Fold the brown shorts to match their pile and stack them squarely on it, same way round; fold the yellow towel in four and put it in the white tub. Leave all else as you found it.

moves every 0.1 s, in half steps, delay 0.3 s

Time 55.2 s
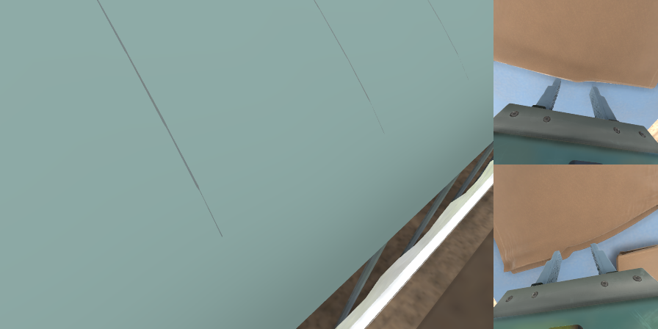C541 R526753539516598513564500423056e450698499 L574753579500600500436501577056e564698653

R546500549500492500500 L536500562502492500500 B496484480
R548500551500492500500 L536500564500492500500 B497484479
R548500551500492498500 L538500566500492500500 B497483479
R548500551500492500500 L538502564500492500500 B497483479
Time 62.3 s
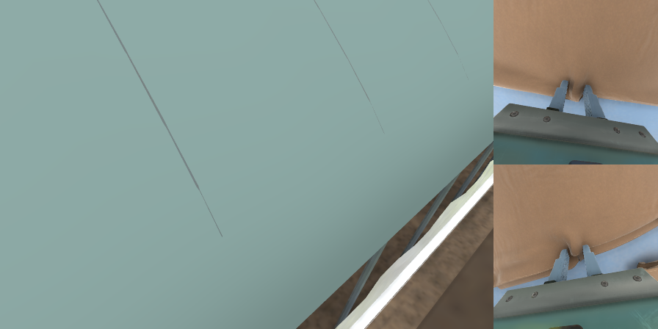C541 R526767540516598514564501423028e446708511 L571768577500600500436500577030e548707648

hold
R500508498500500500497 L502506502502500500497
hold
R502508498498500500497 L502506502502500502497
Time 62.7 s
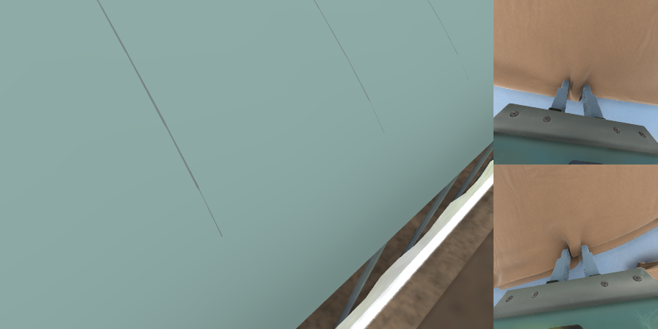C541 R527767540516598514564500423023e446708511 L571768577500600499436501577026e548708648

R502508498498500500500e500492502
R502508498498500500497e498494500 L500506502500500500497
hold
R500508498500500500497 L500506502500500500497
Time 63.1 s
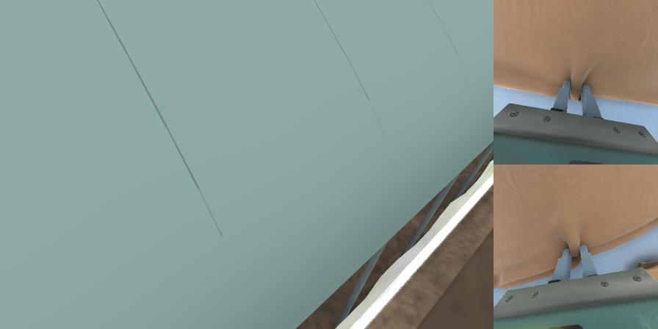C541 R526767540516598514564501423019e446707511 L571768577500600500436500577022e548708648

hold
R500508498500500500497 L502506502502498502497
hold
L500506500500500500497
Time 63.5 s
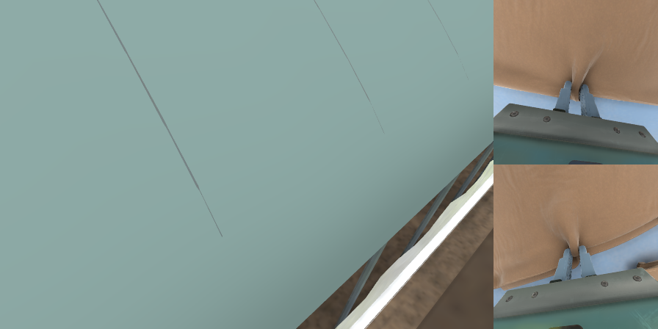C541 R527767540516598514564500423015e446707511 L571768577501600499437501577018e548707648

L500506502500500500500
L500506502502500502497
L502506502502500502500
hold
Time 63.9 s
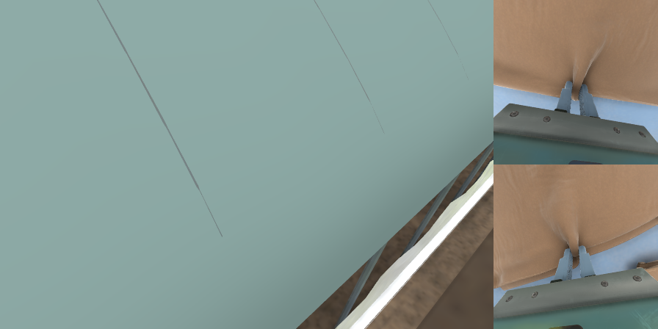C541 R527767540516598514564500423014e446707511 L571768577501600499436501577015e548707648

hold
hold
R500508500498500500495 L500506502500500500495
hold
hold
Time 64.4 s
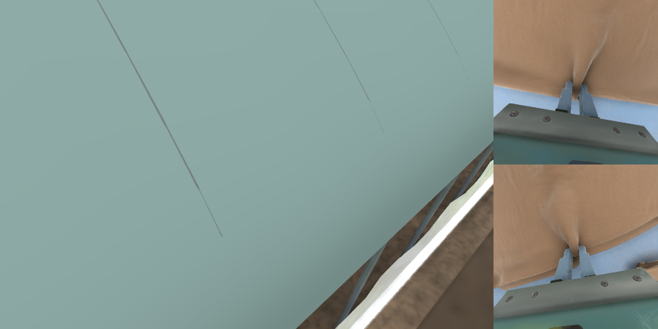C541 R527767540516598514564500423014e446707511 L571768577500600500436500577014e548707648

R500506500 L502504500
R500496500498500502496 L500494502500500500496
R500482500 L500482502
R500464502498498504504 L500462502500498500504
R500450502498498504500 L500448500
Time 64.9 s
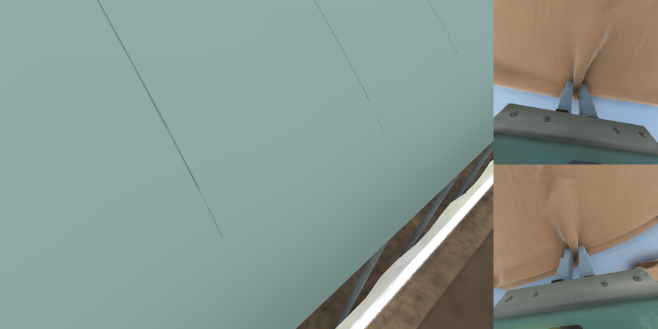C541 R527767540516598513564500423012e446706511 L571767577500600500436500577012e548707648

R500444500497500504500 L500444500
R500444500 L500442500e500478496
R498444500498500502500 L498442500e500478496
R498444500496500502500 L500444500e499478494
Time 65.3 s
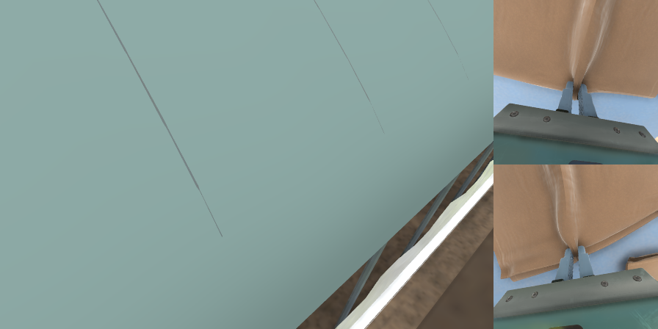C541 R527757540513598511564500423011e447702513 L571758577500600500436501577012e548705648

R500444500496500502500 L500444500e499482494
R500446500496500502500 L500444500
R500444498494500501500 L500444498498500498500
R500446496492500501500e500462518 L500444498496500497500
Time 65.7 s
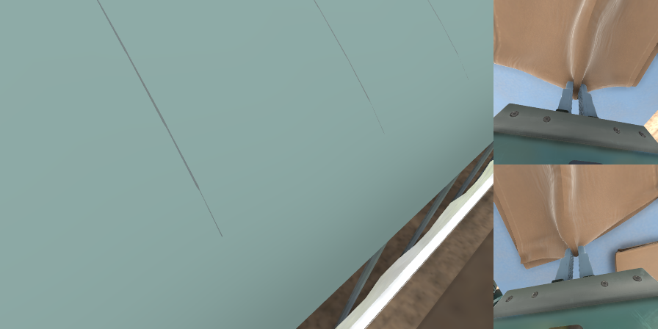C541 R527746540512599509564500423011e448695515 L571746577500600500436500577012e547701647

R500444496492502499500 L500444498493500495500
R500444496492502499500 L500444498493500495500
R500444496492500499500 L500444496495500495500
R500444496492500499500 L500444496496500497500
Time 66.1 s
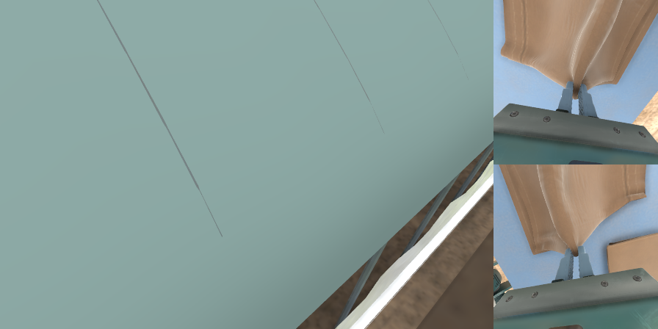C541 R527733540511599504563496423011e448688519 L571733576503600497436504577012e547698647

R500444496492500499500 L500444496496500497500
R500446496492500499500 L498444496496500497500
R500450496492500499500 L497450494496500497500
R500456496494502499500 L500456496496500497500e496480497
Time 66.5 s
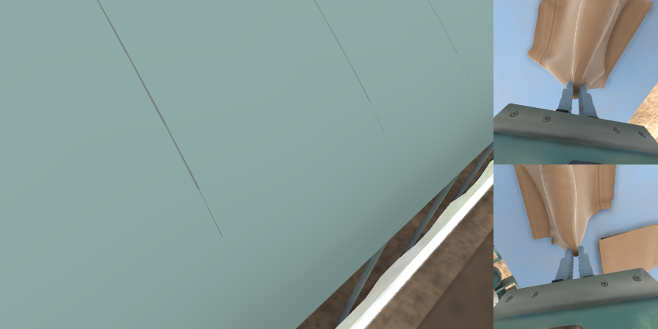C541 R527721539512599498563491423011e448682523 L571721576506600493436509576012e547694646

R500468498496502498500 L500466498
R500478500 L500476498498500498500
R500488500498500500500
L500496500
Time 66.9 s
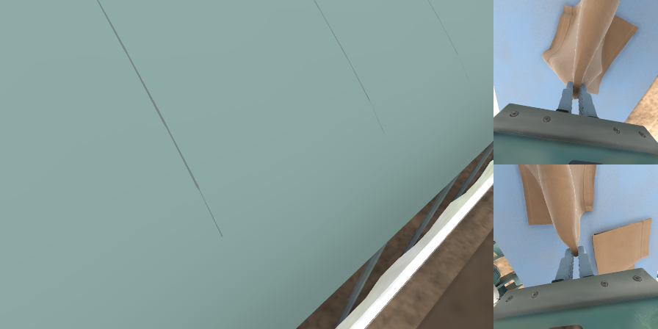C541 R526712538513599493562487423011e448677527 L571712575508599490436513576012e546690644

hold
hold
hold
hold
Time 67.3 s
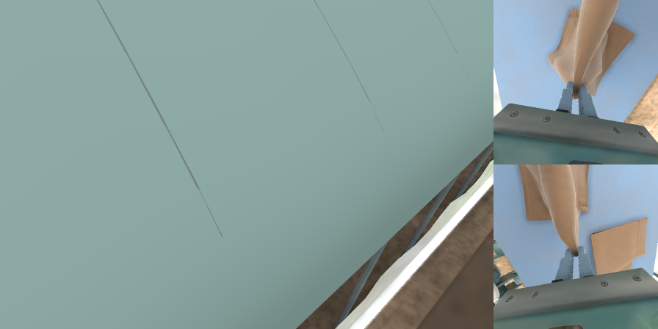C541 R527710538513599492562486423011e449677528 L571711575509599489436514576012e546690644

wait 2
R500494500e498490502 L500494500e500494502
R500482500e498476502 L500480500e500480502
R500464500e500464502 L500462500e500466500
R500452500e500456504 L500452500e500456498
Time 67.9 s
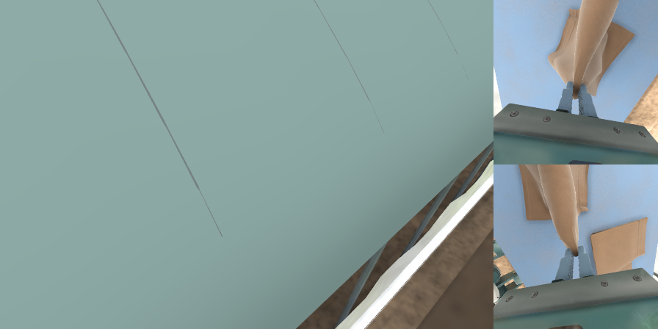C541 R527711538513599492562486423011e448676528 L571711575509599489436514576012e546689644

R500448500e501454506 L500448500e500454498
R500454500e500458502 L498452500e500456500
R500464500e500460496 L498462500e500460502
R500478500e499470492 L500478500e501470506
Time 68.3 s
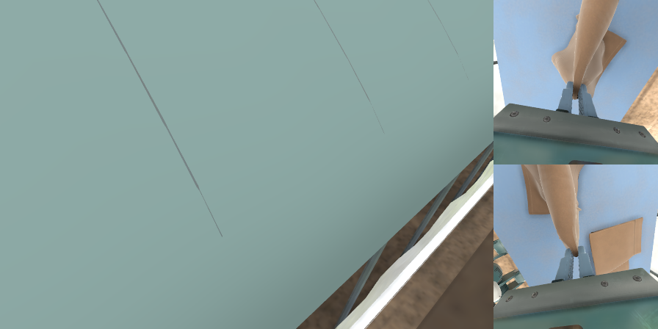C541 R527702538513599492562486423011e448667529 L571702575509599489436514576012e546681644

Re499486494
hold
hold
hold
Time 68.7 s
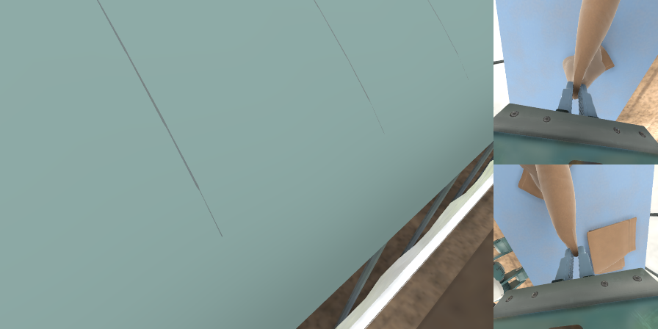C541 R527695538513599492562486423011e448661528 L571696575509599489436514576012e546674644

R498498500
hold
hold
R500500500
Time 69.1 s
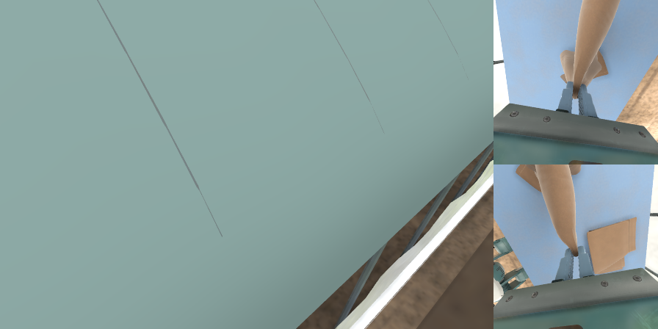C541 R527696538513599492562486423011e448661528 L571696575509599489436514576012e546675644

hold
hold
hold
hold
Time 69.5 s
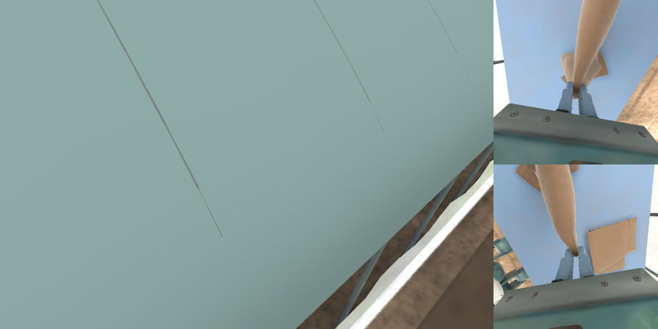C541 R527696538513599492562486423011e448661528 L571696575509599489436514576012e546675644

hold
hold
hold
hold
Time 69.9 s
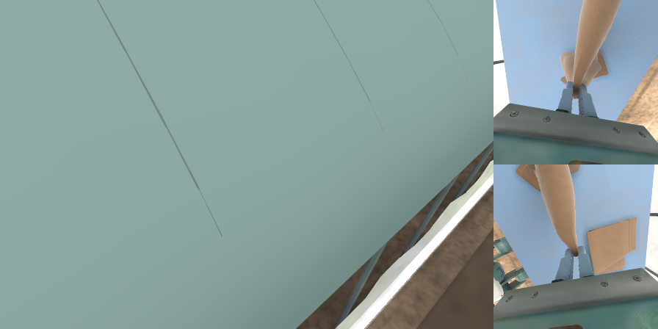C541 R527696538513599492562486423011e448661528 L571696575509599489436514576012e546675644

hold
hold
hold
hold
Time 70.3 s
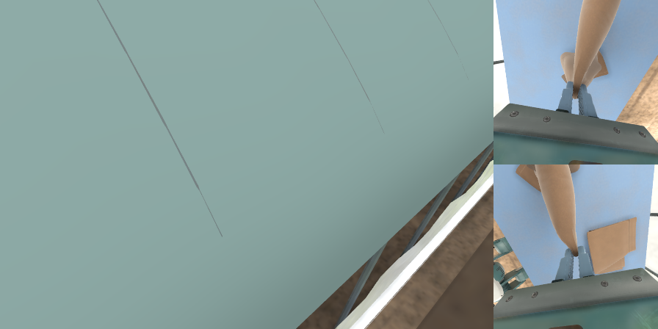C541 R527696538513599492562486423011e448661528 L571696575509599489436514576012e546675644

hold
hold
hold
hold
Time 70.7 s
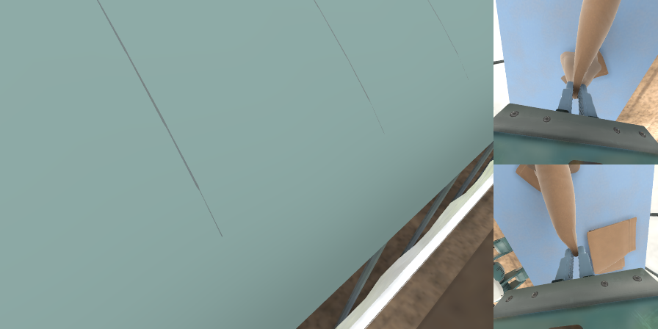C541 R527696538513599492562486423011e448661528 L571696575509599489436514576012e546675644

hold
hold
hold
hold
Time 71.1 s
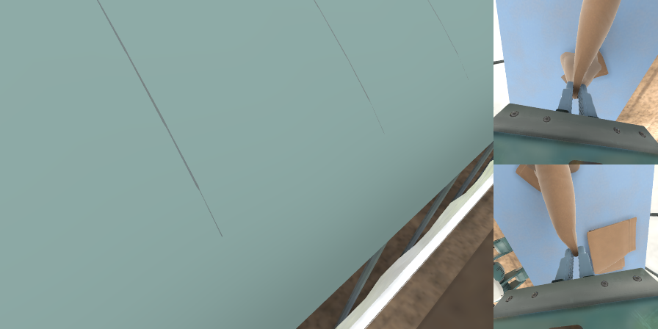C541 R527696538513599492562486423011e448661528 L571696575509599489436514576012e546675644

hold
hold
hold
hold
hold
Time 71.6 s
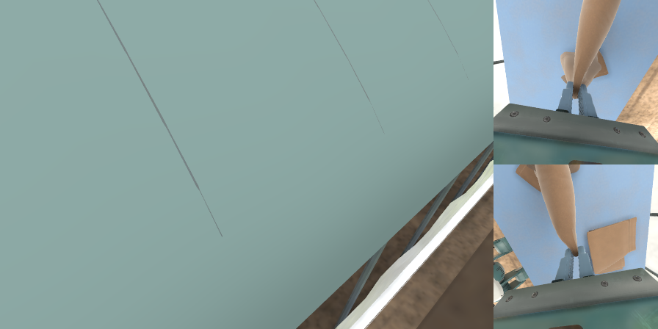C541 R527696538513599492562486423011e448661528 L571696575509599489436514576012e546675644

R498500498 L498498498
B500501500
R498498496 L496498497 B500502500
R496498497 L496500497 B500503500
R496500497 L496500497 B499504500
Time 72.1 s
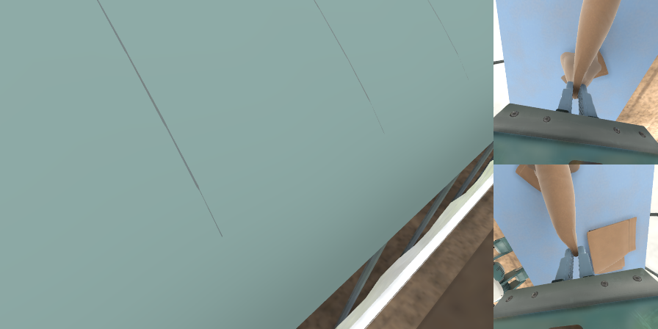C541 R526696538513599492562486423011e448661528 L571696574509599489436514576012e546675644

R493500495 L495498495 B499504500
R493500495 L493498495 B499505500
R493500491 L491498491 B500505500
R493500491 L491500491 B500506500
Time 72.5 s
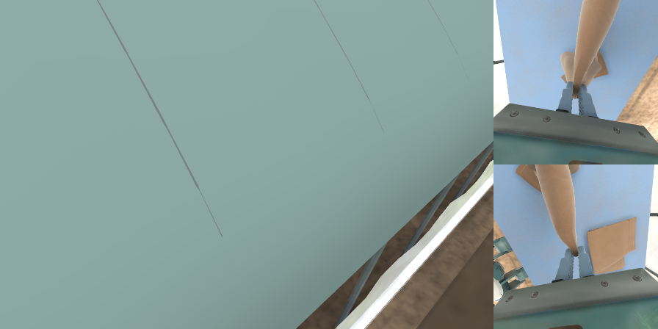C541 R526696538513599492562486423011e448661527 L571696575509599489436514576012e547674645

R491498491 L491500491 B499506500
R489498491 L491498491 B499507500
R489500489 L489498489 B499508500
R488500487 L488500487 B499508500
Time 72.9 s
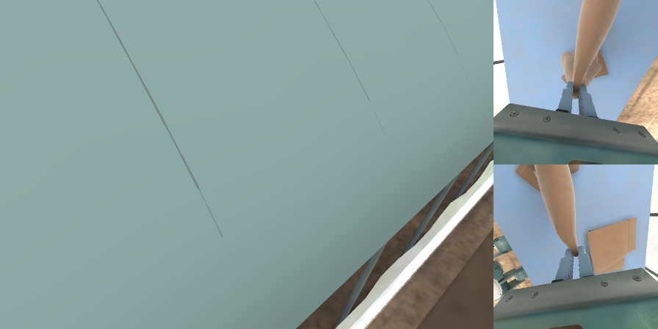C541 R527696538513599492562486423011e449661526 L571696575509599489436514576012e549674645

R488500487 L488500487 B499508500
R486498488 L486498488 B499509500
R486500486 L486498486 B499510500
R486500486 L486500486 B499511500
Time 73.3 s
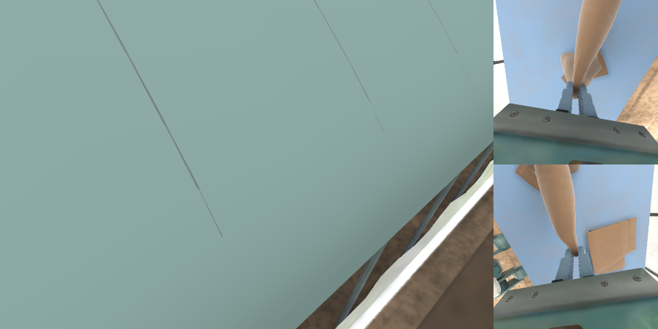C541 R526696538513599492562486423011e449661525 L571696575509599489436514576012e552674646

R484500484 L484498484 B499511500
R484500484 L484498484 B499511500
R484500484e482494484 L484498482 B499512500
R482500484 L482498482 B498513500
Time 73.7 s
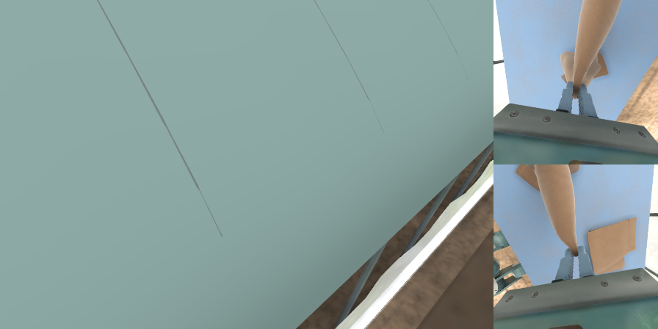C541 R527696538513599492562486423011e449661524 L571696575509599490436514576012e555673647

R482498482 L482498482 B498513500
R482498482 L482498480 B499513500
R481500478 L482498480 B499514500
R479500478 L482500480 B498514500
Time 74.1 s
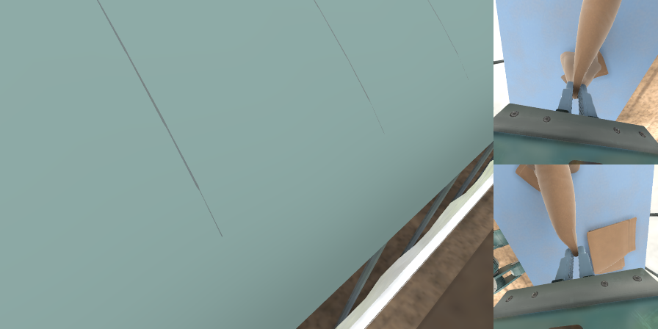C541 R527696538513599492562486423011e449660524 L571696575509599490436514576012e559673648

R480498480 L480498480e496490486 B498514500
R478498481 L477498479e496488486 B498515500
R479500478 L479498478 B499516499
R479500478 L479500478 B499516499
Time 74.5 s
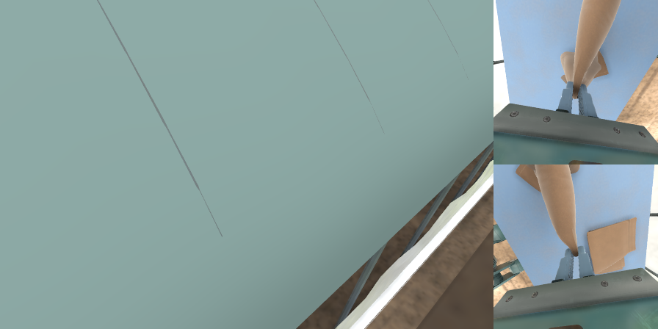C541 R527696538513599492562486423011e449660524 L571696575509599489436514576012e562671649

R479500476 L477500477 B498516500
R477500477 L475498477 B498516500
R477500477 L477498479 B498516500
R477500477 L477498477 B498516500
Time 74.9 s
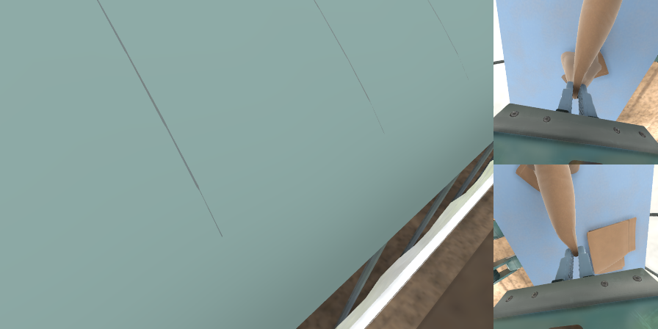C541 R527696538513599493562486423011e449660525 L571696574509599490436513576012e567670649

R477500475e474498485 L477500475 B498517500
R475498475e474496485 L475498475 B498517500
R475498477e474500485 L477498477 B498517500
R475500477e476502485 L477498475 B498517500
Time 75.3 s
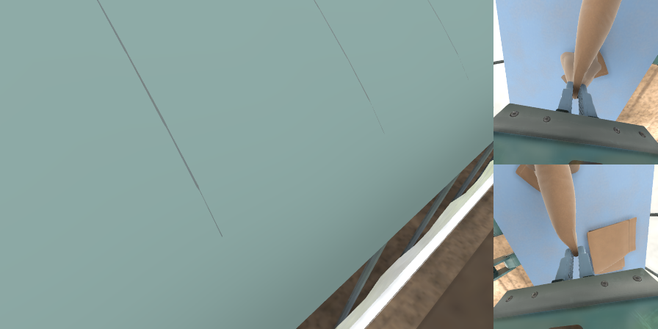C541 R527696538513599493562486423011e449661526 L571696575509599490436514576012e571669650

R475500475 L475498475 B498518500
R477500475 L475500475 B498518500
R477500477 L475500475 B498518500
R475500475 L475498475 B498518500
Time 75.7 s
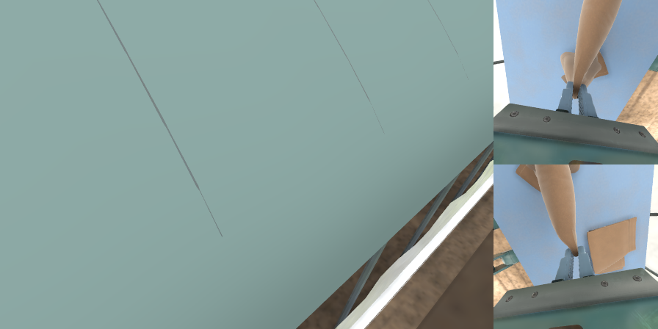C541 R527696538513599492562486423011e448661528 L571696575509599490436513576012e575668650

R475500475 L475498475 B498518500
R475500475 L477500475e489490479 B498518500
R475498475 L475500475 B498517500
R475498475 L475498475 B498517500
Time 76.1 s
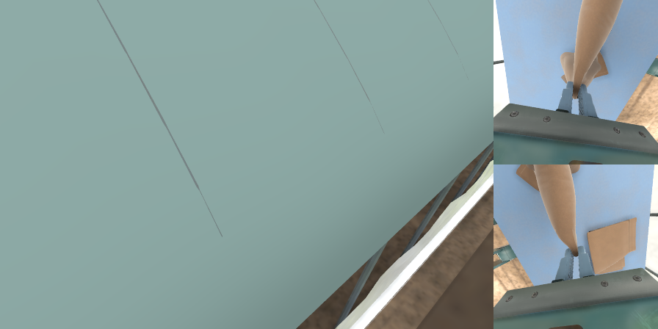C541 R527696538513599493562486423011e448662531 L571696575509599490436514576012e578667650

R475500475500498500500 L475498475 B498518500
R477500475 L475498477 B498518500
R477500475e475498493 L477498477 B498518500
R475500475 L475498475 B498517500
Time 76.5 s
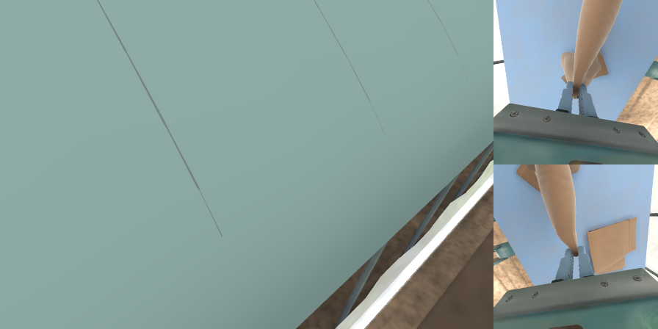C541 R527696538513599493563486423011e448663534 L571696575509599490436514576012e581665650

R475498477 L475500475 B498517500
R477498477 L477500477 B498517500
R479500476 L477500477 B499517500
R477500477 L477498477 B499516500
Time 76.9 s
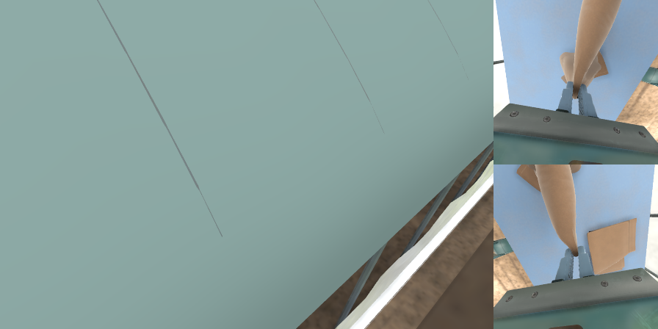C541 R527696538513599493563486424011e448664537 L571696575509599490436514576012e584664650

R477500477 L477498477 B498516499
R477500477 L477498479 B498516499
R477498479 L477498479e484492482 B498516500
R479500478 L479500478e484492482 B498515500
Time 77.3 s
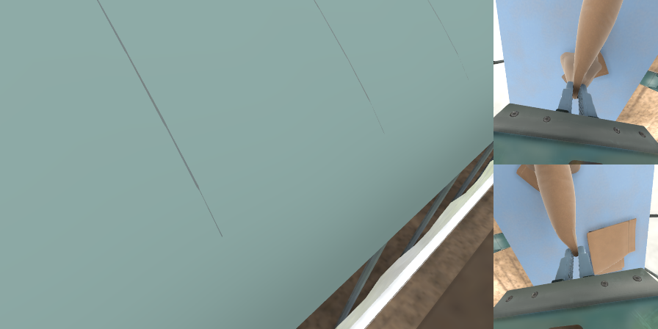C541 R527696538513599493563486423011e449665541 L571696575509599490436514576012e585664649

R479500478 L479500478e484496482 B498515500
R479500478 L480498480e483496480 B499515500
R482498480 L480498480 B499514500
R482500480 L482500480 B498514500
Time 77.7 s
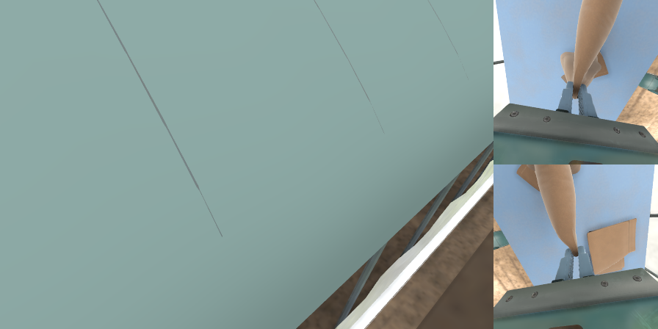C541 R527696538513599493563486423011e449666545 L571696575509599489436514576012e587663650

R480500480 L480500480 B498514500
R482500482 L480498484 B499513500
R484500484 L484498484 B499512500
R484500482 L484500482 B498512500
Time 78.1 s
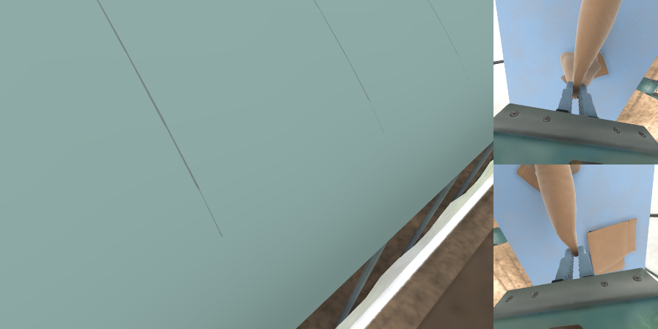C541 R527696538513599493563486423011e450667549 L571696575509599490437514576012e587662650

R482498484 L484500484 B498512500
R484498486 L484498486 B499511500
R486500486e488496501 L486498486 B499510500
R486502484 L486500486 B499510500
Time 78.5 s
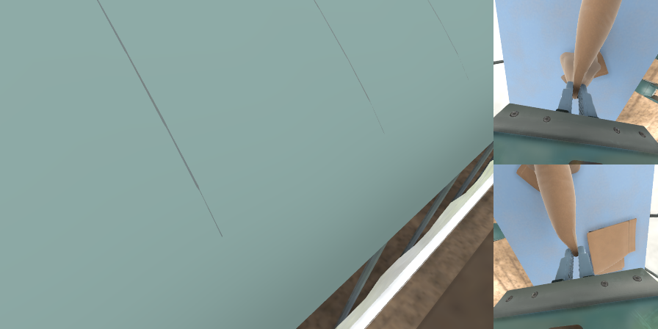C541 R527695539513599493563486423011e450668552 L571696575509599490437514576012e588662650

R486500488 L486498488 B499510500
R487498490 L486498488 B499509500
R488500487 L488500487 B499508500
R488500487 L489500489 B499508500
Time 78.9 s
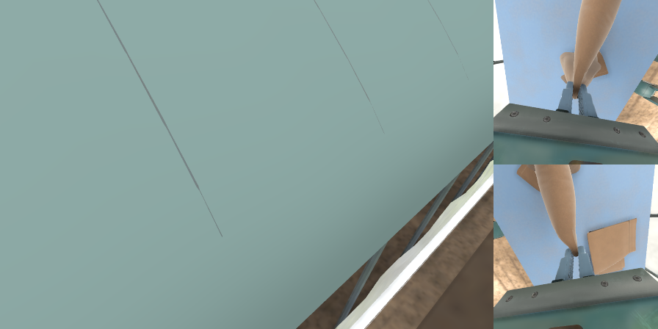C541 R527696539513599493563486423011e451668555 L571696575509599489437514576012e587662650

R491500491 L491498491 B499507500
R491498493 L491498493 B499507500
R491498491 L491500491 B500506500
R493500491 L491500493 B500505500
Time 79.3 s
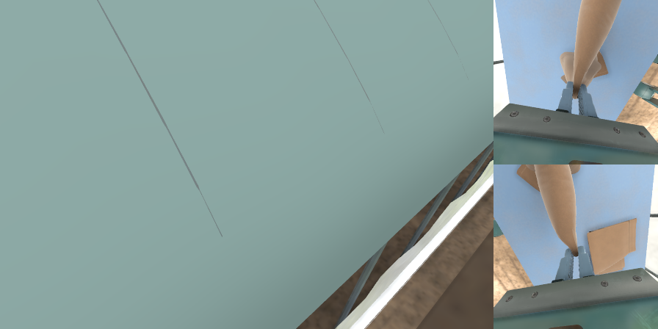C541 R527696539513599493563486423011e452669557 L572696575509599489437514576012e587662650

R495500493 L493500493 B500504500
R493500495 L493498495 B499504500
R494498497 L496498497 B499504500
R496498497 L498498496 B499503500
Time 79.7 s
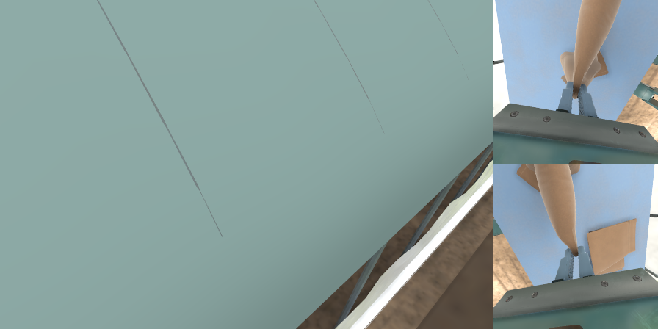C541 R528696538513599493563486423011e452669559 L572696575509599489436514576012e587662650

L498498496 B500502500
R498500498 B500502500
R498500498
hold
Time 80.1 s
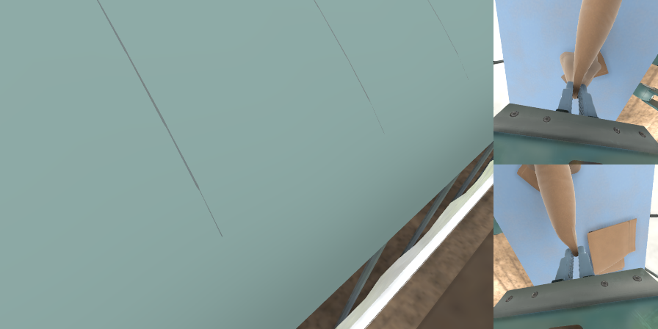C541 R527696539513599493563486424011e453669560 L572696575509599489437514576012e587662650

L498498500
hold
hold
hold
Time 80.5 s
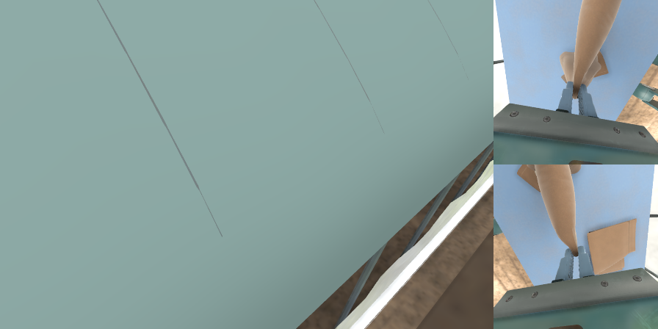C541 R527696539513599493563486423011e453669560 L572696576509599489437514576012e587662650

hold
L500500500
hold
hold
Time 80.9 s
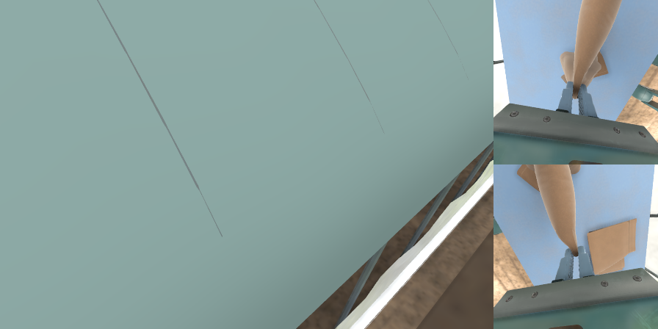C541 R527696539513599493563486423011e453669560 L572696576509599489437514576012e587662650

hold
hold
hold
hold
